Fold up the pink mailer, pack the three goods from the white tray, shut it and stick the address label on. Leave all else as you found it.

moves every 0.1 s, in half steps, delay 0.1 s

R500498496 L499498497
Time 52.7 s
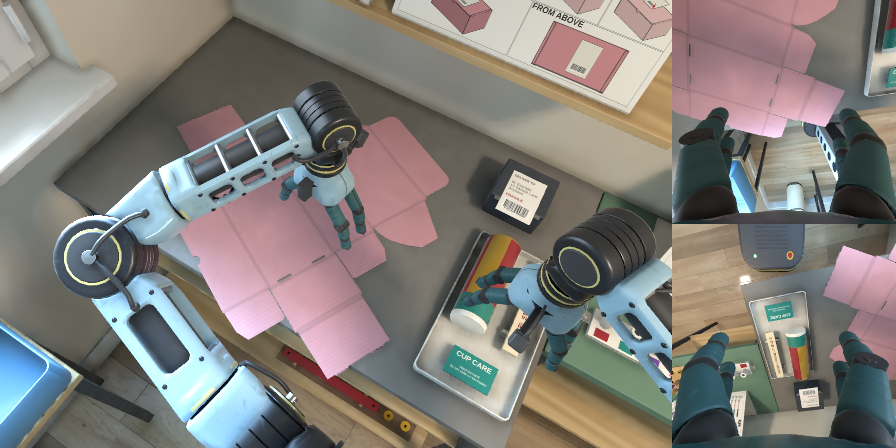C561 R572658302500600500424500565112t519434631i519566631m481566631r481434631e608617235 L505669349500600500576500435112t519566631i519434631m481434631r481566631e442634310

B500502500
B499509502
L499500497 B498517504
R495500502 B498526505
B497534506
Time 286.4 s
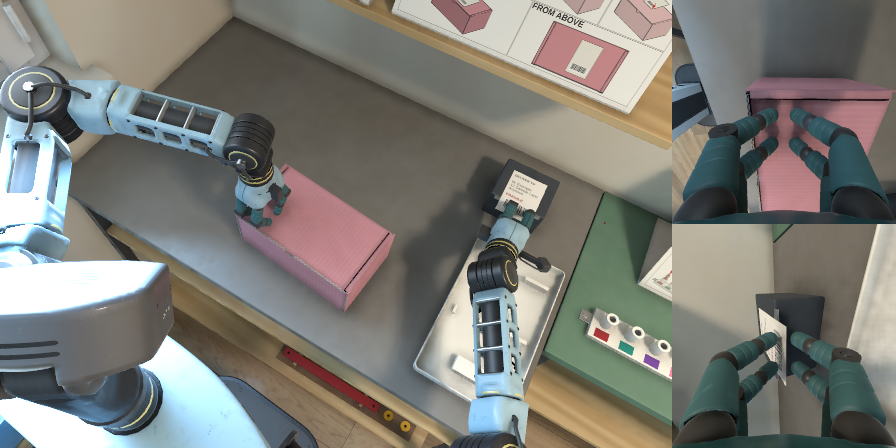C561 R605715376546541579480591465012t518487631i519514631m481515631r481486631e566687257 L478705369503600504558495581011t519514631i519486631m481486631r481513631e400644374

Rt500505500i500495500m500496500r500505500
Rt500505500i500495500m500496500r500505500
Rt500501500i500495500m500496500r500505500
Rt500499500i500495500m500496500r500501500
Rm500495500
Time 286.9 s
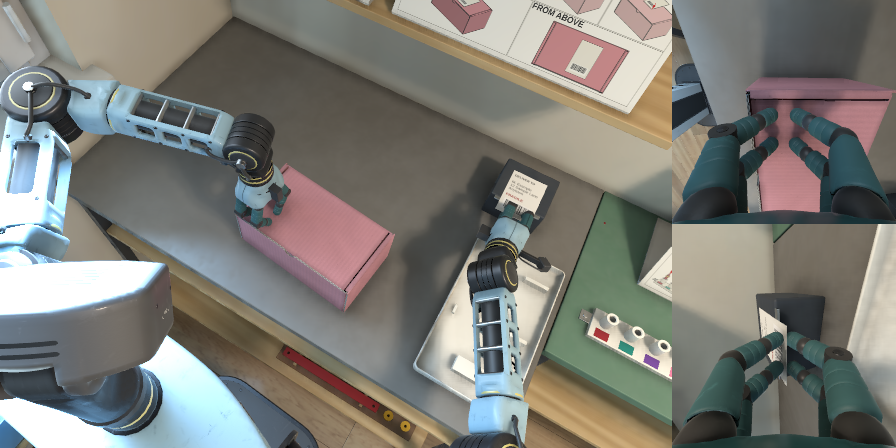C561 R605715376546541579480591465000t518492632i519509632m481510631r481492632e566687257 L478705369503600504558495581011t519514631i519486631m481486631r481513631e400644374

Ri500499499m500495500r500500499
Rt500507497i500493496m500495497r500510496
Rt500512495i500486493m500489494r500518492
Rt500515493i500481489m500484490r500522488
Rt500513494i500481490r500520489
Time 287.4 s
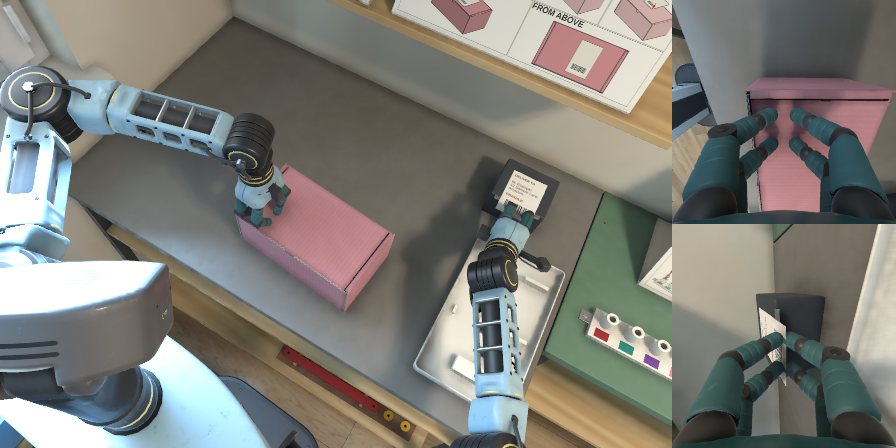C561 R605715376546541579480591465000t518493631i519506631m481507631r481493631e565687257 L478705369503600504558495581011t519514631i519486631m481486631r481513631e400644374

Rm500483491 Li500501500
Rr500519490 Lm500501500
hold
hold
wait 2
R496490494
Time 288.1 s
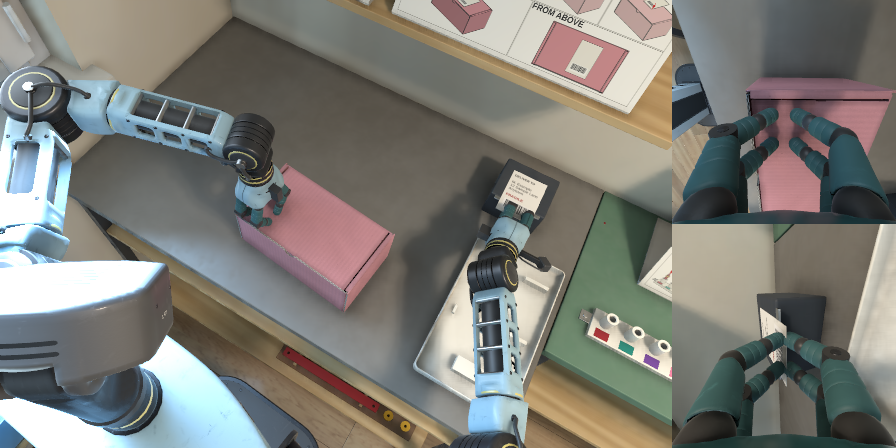C561 R605715376546540579480592465000t518494630i519506631m481506630r481494631e565687257 L478705369503600504558495581011t519514631i519487631m481487631r481513631e400644374

R493478491
R488460482 Li500499500
R482444471 Lm500500501
R477426462
R473416456 Lm500499500
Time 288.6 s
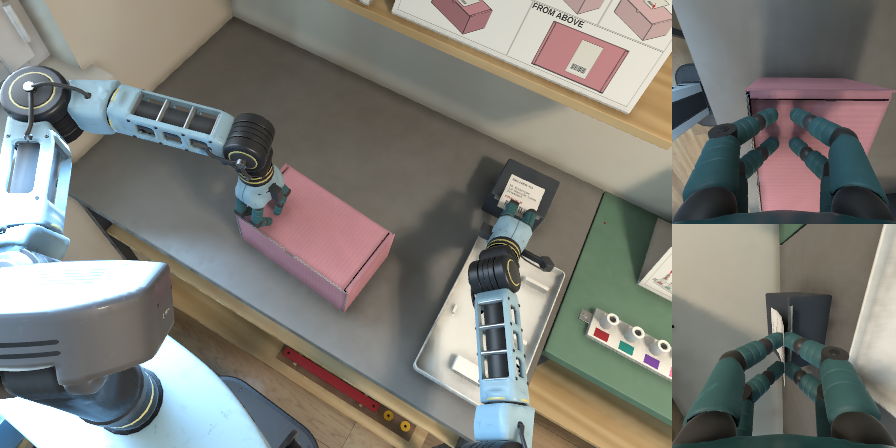C561 R603708373546540579480591465000t518494630i519505631m481506630r481494631e567686254 L478705369503600504558495581011t519514631i519486631m481487631r481513631e400644374

R466410448
R455410443500500500500 Lm500498500
R431430448500502500500
R405452459502504501500e504490476 Li500501500
R386472466503506499500e499500493
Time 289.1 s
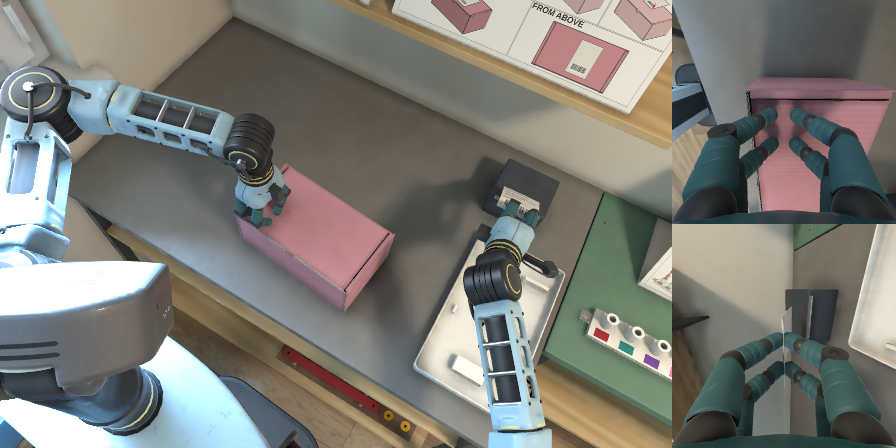C561 R594692363547540579479591465000t518494630i519505631m481506630r481495631e571680244 L478705369503600504558495581012t519514631i519486631m481486631r481513631e400644374

R377478471503508499500e507478503 L498498499
R378482474e520428513 L499490502
R386482472503506499500e526386524 L501478503
R392486468501508498500e522380536 L507468509
R393486465501508498500e508408547 L512460518500502500500m500501500
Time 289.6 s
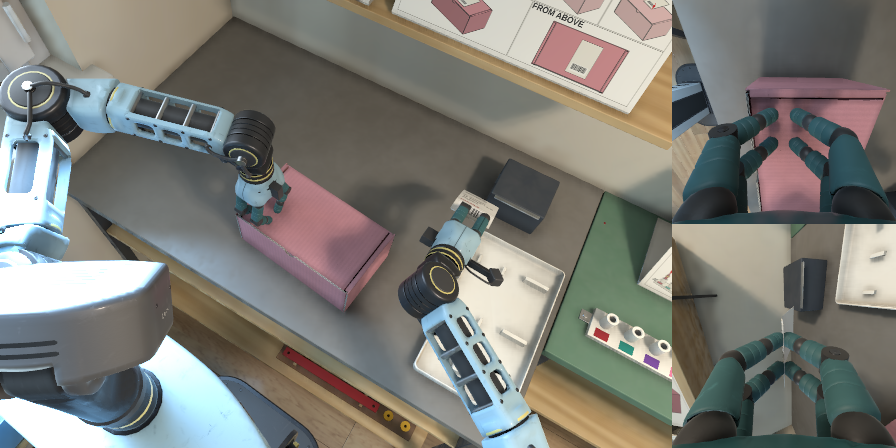C561 R570687357550538578479592468000t518494630i519505631m481506630r481495631e573671245 L478703370503600504558495581011t519514631i519486631m481486631r481513631e400644374

R388486467500508500500e501438559 L524456530
R379488472500506500500e490464578 L534452543
R374494478e482486592 L543454551
R372498484e472490605 L552458555
R372500488e464480613 L545470543
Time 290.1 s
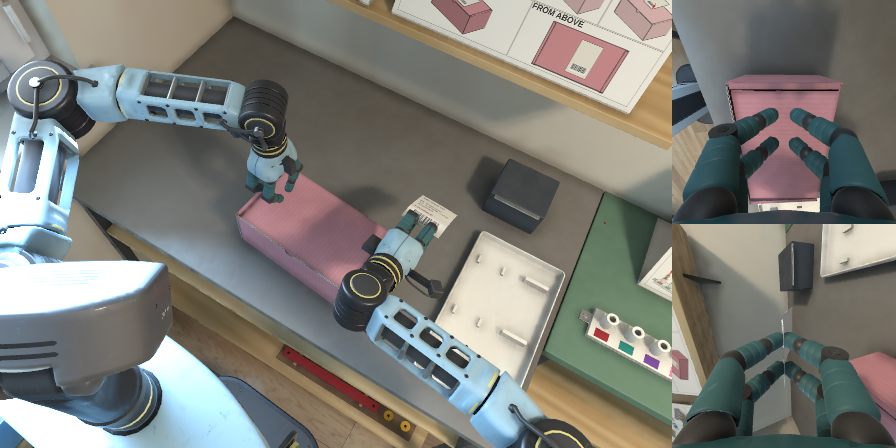C561 R546685351554537576478593470000t518494630i519505631m481506630r481495631e573659257 L484694378503600504559496581011t519514631i519487631m481487631r481513631e405641374

R370502488e447458623 L528482525
R370502488e435440625
R370502488e413430626
R372504493e401428618
R376506499e386430608
